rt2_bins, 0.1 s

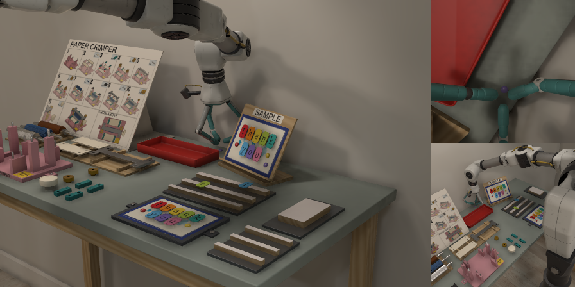R 736 -223 4, 15 -2 -99, 98 -11 15, 16, tips 0 -14 168, 12 7 168, -13 8 168. Base. Camera -604 -1069 510, 80 52 -29, 54 -84 0

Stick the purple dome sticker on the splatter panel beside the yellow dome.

0 128 128 127 128 128 128 231 128 128 128 128 128 128 128 128 128 128 128 128
